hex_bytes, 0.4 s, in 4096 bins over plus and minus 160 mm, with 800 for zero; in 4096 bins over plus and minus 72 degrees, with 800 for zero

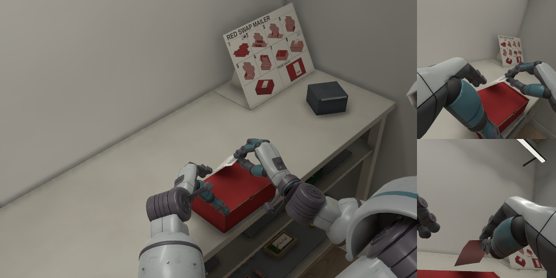R 95 987 1221, -60 47 64, -7 -84 54, 0, tips 22 51 152, 31 65 154, 6 64 153. L 14 995 1092, 60 70 39, 37 19 -91, 119, tips 21 13 152, 30 -125 155, 6 -130 154. Base. Camera 1154, 0 60 80, 100 0 0

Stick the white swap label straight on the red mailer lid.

7DE7C78038037EF8ECFFF800800800800800800800800800800800800800800800011800800800800800800800800800800800800
